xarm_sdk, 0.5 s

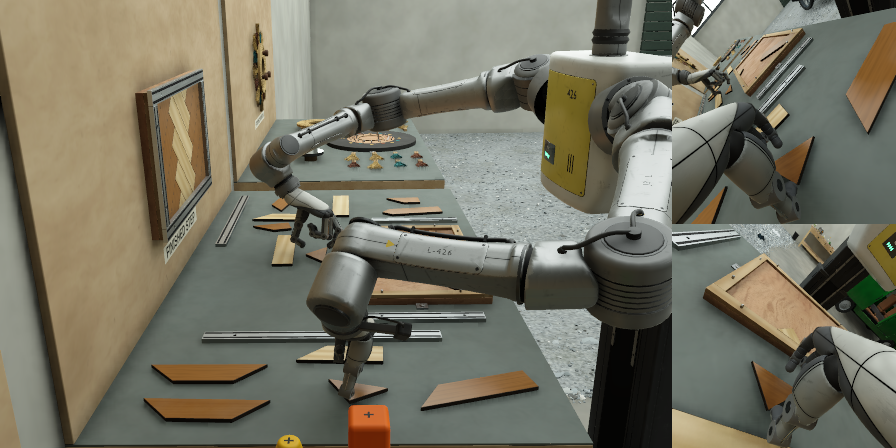R 612 -239 28, 2 10 -99, -98 22 0, 32, tips 14 17 124, 16 84 125, 7 47 80, -11 44 71. L 575 355 27, 10 -4 -99, 27 96 -1, 33, tips 14 -17 124, 16 -84 125, 7 -47 80, -11 -43 71. Base. Camera 651 1210 579, -6 -94 -32, -100 7 -2
right.set_servo_cartesian([612.5, -238.9, 28.2, -179.9, 5.8, -102.5])
right.set_gripper_position(265)
right.move_thumb(14.0, 17.0, 123.7)
right.move_index(16.2, 84.4, 124.9)
right.move_middle(6.7, 46.7, 80.0)
right.move_ring(-10.9, 43.8, 71.4)
left.set_servo_cartesian([575.0, 355.2, 26.8, -179.5, 5.9, 164.1])
left.set_gripper_position(268)
left.move_thumb(14.0, -16.8, 123.9)
left.move_index(16.0, -84.5, 125.1)
left.move_middle(6.7, -47.1, 79.8)
left.move_ring(-10.6, -43.3, 71.0)
base.move(0.0, 0.0, 0.0)

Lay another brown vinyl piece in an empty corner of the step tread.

right.set_servo_cartesian([612.8, -240.4, 28.2, -180.0, 5.9, -102.5])
right.set_gripper_position(264)
right.move_thumb(13.9, 16.7, 123.4)
right.move_index(16.2, 84.6, 125.0)
right.move_middle(6.7, 46.7, 80.1)
right.move_ring(-10.9, 43.8, 71.5)
left.set_servo_cartesian([575.3, 353.3, 26.8, -179.6, 5.9, 164.0])
left.set_gripper_position(270)
left.move_thumb(13.7, -16.8, 123.9)
left.move_index(16.2, -84.3, 124.9)
left.move_middle(6.7, -47.0, 79.6)
left.move_ring(-10.6, -43.3, 70.7)
